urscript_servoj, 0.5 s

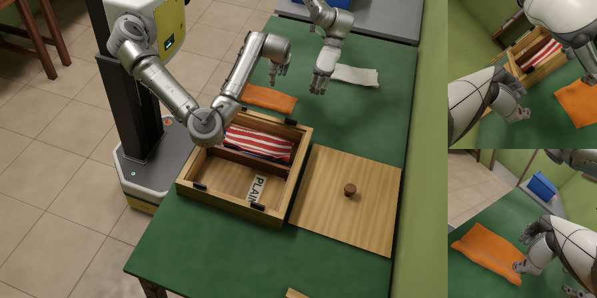R joints 62 38 -47 120 83 -76 -4, 530 19 143, 0 0 -100, 0 100 0, 50, tips 13 18 134, 25 84 135, 7 84 135, -11 84 132. L joints 82 42 -68 86 110 -61 -35, 686 23 146, 1 -1 -100, 0 100 -1, 30, tips 15 -28 134, 25 -74 136, 6 -74 135, -11 -74 131. Torso joints 627. Base. Camera 751 -1080 1064, -23 59 -77, 93 37 1
servoj([1.0799, 0.6592, -0.8205, 2.0880, 1.4542, -1.3179, -0.0729]) # right
rq_move(133) # right
set_thumb([0.013, 0.018, 0.134]) # right
set_index([0.025, 0.084, 0.135]) # right
set_middle([0.007, 0.084, 0.135]) # right
set_ring([-0.011, 0.084, 0.132]) # right
servoj([1.4311, 0.7348, -1.1836, 1.5045, 1.9148, -1.0611, -0.6067]) # left
rq_move(181) # left
set_thumb([0.015, -0.028, 0.134]) # left
set_index([0.025, -0.074, 0.136]) # left
set_middle([0.006, -0.074, 0.135]) # left
set_ring([-0.011, -0.074, 0.131]) # left
set_torso([0.627])
set_base([0.000, 0.000, 0.0000])

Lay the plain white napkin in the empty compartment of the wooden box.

servoj([1.1761, 0.4561, -0.9025, 1.8776, 1.3671, -1.2856, -0.0645]) # right
rq_move(134) # right
servoj([1.3788, 0.8217, -1.1374, 1.3984, 1.9910, -1.1668, -0.8055]) # left
rq_move(182) # left
set_thumb([0.014, -0.027, 0.134]) # left
set_index([0.025, -0.074, 0.135]) # left
set_middle([0.007, -0.073, 0.135]) # left
set_base([0.000, 0.000, -0.0002])
